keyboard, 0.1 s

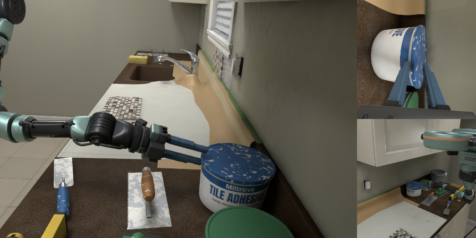R 72 339 621, 95 29 14, 31 -95 -10, 26. Camera 467, 2 37 93, 100 -6 0

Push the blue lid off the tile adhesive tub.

> a2 f2 w1 k2 e1 x2
